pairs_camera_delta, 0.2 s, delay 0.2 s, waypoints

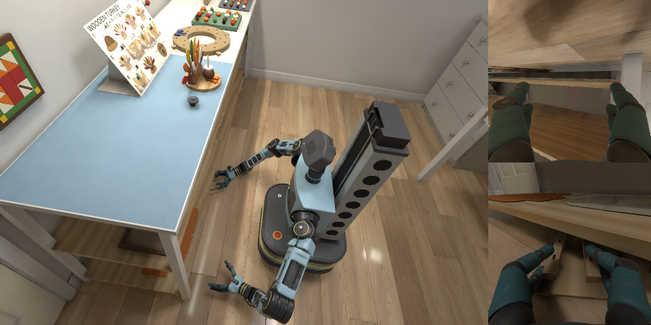R -186 129 1767, -88 45 -17, -46 -69 55, 43, tips 19 -30 131, 19 30 131, -19 50 131, -19 -45 132. L -122 569 1321, -82 -23 52, -54 61 -58, 112, tips 19 66 131, 19 -66 131, -19 -66 131, -19 66 131. Base. Camera 1468, 8 -65 -75

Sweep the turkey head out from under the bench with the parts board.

R: position x=+3 y=+4 z=-3 rotation rx=+0.4 ry=-2.9 rz=-3.4 grip=+1 thumb thumb_x=+0 thumb_y=+0 thumb_z=+0 index index_x=+0 index_y=+1 index_z=+0 middle middle_x=+0 middle_y=-58 middle_z=-16 ring ring_x=+0 ring_y=+54 ring_z=-17 | L: position x=+0 y=+0 z=+0 rotation rx=-0.2 ry=+0.4 rz=+0.1 | base forward=+0 left=+0 turn_left=+0.0
